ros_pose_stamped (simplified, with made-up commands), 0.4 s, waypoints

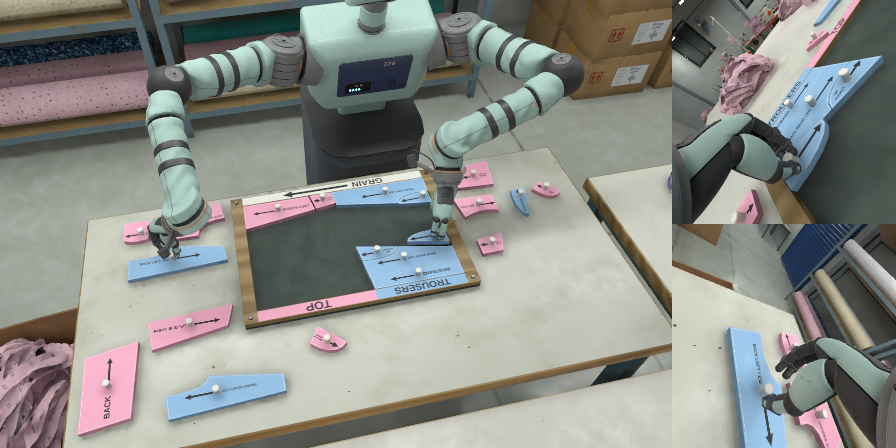R 493 -548 41, 0 0 -100, -74 -68 0, 32, tips 12 17 105, 20 62 105, 5 62 105. L 566 41 35, 2 -2 -100, -97 25 -3, 5, tips 13 -29 105, 20 -47 106, 6 -47 106. Base. Camera 1296 -328 990, -64 12 -76, 20 98 -1
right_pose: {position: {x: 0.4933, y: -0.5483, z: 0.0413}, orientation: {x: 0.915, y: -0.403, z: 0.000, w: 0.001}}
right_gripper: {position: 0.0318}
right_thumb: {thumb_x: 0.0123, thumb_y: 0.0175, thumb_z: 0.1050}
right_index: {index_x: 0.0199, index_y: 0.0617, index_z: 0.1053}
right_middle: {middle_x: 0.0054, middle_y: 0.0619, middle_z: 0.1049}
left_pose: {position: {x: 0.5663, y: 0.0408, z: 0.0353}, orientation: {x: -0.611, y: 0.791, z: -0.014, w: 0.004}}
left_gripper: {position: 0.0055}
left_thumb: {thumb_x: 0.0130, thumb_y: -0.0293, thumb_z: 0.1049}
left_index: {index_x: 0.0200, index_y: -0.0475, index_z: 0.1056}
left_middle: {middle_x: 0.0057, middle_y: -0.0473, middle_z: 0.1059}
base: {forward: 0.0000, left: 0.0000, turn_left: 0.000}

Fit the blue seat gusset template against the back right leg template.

right_pose: {position: {x: 0.4932, y: -0.5482, z: 0.0413}, orientation: {x: 0.915, y: -0.403, z: 0.000, w: 0.001}}
right_gripper: {position: 0.0321}
right_thumb: {thumb_x: 0.0124, thumb_y: 0.0172, thumb_z: 0.1050}
right_index: {index_x: 0.0198, index_y: 0.0625, index_z: 0.1053}
right_middle: {middle_x: 0.0054, middle_y: 0.0620, middle_z: 0.1048}
left_pose: {position: {x: 0.5736, y: 0.0461, z: 0.0258}, orientation: {x: -0.611, y: 0.791, z: -0.014, w: 0.004}}
left_gripper: {position: 0.0000}
left_thumb: {thumb_x: 0.0132, thumb_y: -0.0341, thumb_z: 0.1036}
left_index: {index_x: 0.0195, index_y: -0.0459, index_z: 0.1051}
left_middle: {middle_x: 0.0054, middle_y: -0.0454, middle_z: 0.1055}
base: {forward: -0.0001, left: 0.0002, turn_left: 0.000}
